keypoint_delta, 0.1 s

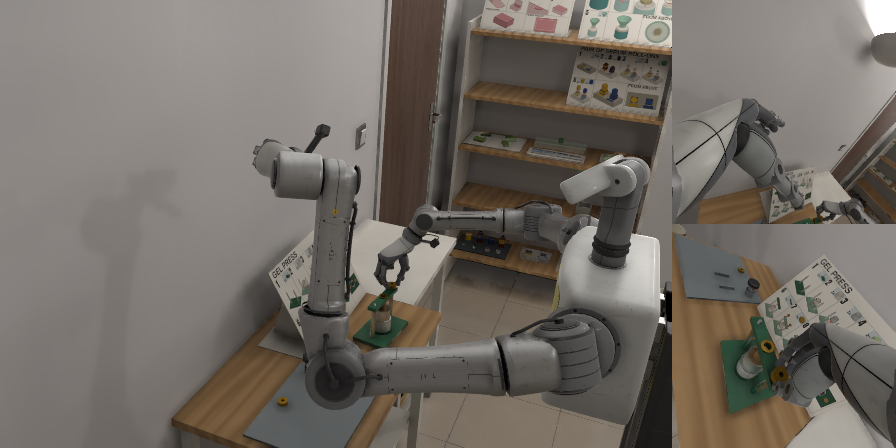R 204 1100 1828, 3 100 1, -97 3 -26, 18, tips 16 34 133, 26 69 135, 6 67 134, -11 43 67. L -62 484 1259, 39 45 80, 85 16 -50, 104, tips 9 10 133, 25 -112 135, 7 -113 135, -11 -113 131. Base. Camera 1252, 1 44 90, 100 -3 0

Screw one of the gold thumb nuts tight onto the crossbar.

R501499497482502484509500512t502524491i497485495m500490496r500500497 L499501499500499501500499500 B500500500
